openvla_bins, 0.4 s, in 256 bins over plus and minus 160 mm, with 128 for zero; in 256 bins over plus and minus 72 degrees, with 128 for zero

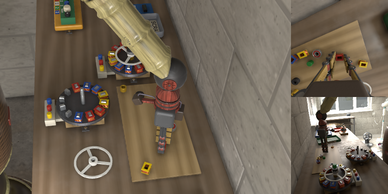R 50 135 1201, -4 69 72, -18 70 -69, 27. Camera 984, 4 -69 -72

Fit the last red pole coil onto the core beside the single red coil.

109 99 115 129 122 121 42
